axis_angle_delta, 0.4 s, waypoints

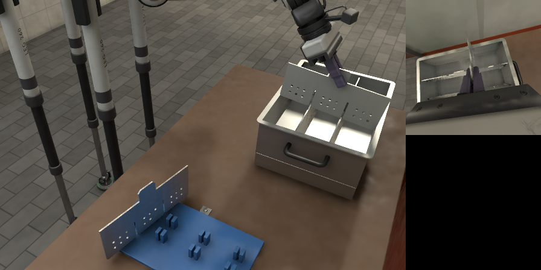R 781 -245 241, 59 -15 -80, -25 -97 0, 3. Base. Camera 662 -1046 688, -19 75 -63, 97 25 1

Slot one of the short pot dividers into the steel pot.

position: -0.9 0.2 -4.3; rotation: -0.30 -0.95 0.01 4.7; gripper: 0.0
